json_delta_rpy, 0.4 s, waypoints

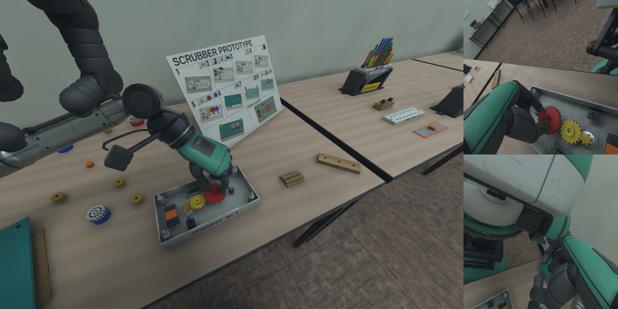R 318 106 314, -1 0 -100, -91 41 1, 10, tips 18 29 106, 17 65 108, 6 43 74, -10 40 66, -22 39 60. L 438 41 58, -1 0 -100, 24 97 0, 4, tips 16 -34 124, 16 -60 125, 6 -45 63, -10 -42 56, -22 -41 51. Base. Head 0 26. Camera 243 0 372, 70 0 -72, 0 -100 0

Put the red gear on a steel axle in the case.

{"right": {"position": {"x": 0.0, "y": -0.1, "z": 0.0}, "thumb": {"thumb_x": 0.0, "thumb_y": 0.4, "thumb_z": 0.1}, "index": {"index_x": -0.2, "index_y": -0.1, "index_z": -0.1}, "middle": {"middle_x": 0.0, "middle_y": 0.2, "middle_z": -0.5}, "ring": {"ring_x": -0.3, "ring_y": 0.5, "ring_z": -0.2}, "little": {"little_x": 0.2, "little_y": 0.0, "little_z": 0.0}}, "left": {"position": {"x": -0.3, "y": 0.4, "z": -6.2}, "rotation": {"roll": 0.0, "pitch": 0.0, "yaw": 0.1}, "grip": 0.00, "thumb": {"thumb_x": 1.3, "thumb_y": -8.1, "thumb_z": -2.4}, "index": {"index_x": 1.0, "index_y": 8.0, "index_z": -2.5}, "middle": {"middle_x": 0.0, "middle_y": 0.0, "middle_z": -0.1}, "ring": {"ring_x": -0.2, "ring_y": -0.3, "ring_z": -0.3}, "little": {"little_x": 0.6, "little_y": 0.8, "little_z": 0.2}}, "base": {"forward": -0.1, "left": -0.1, "turn_left": 0.0}}
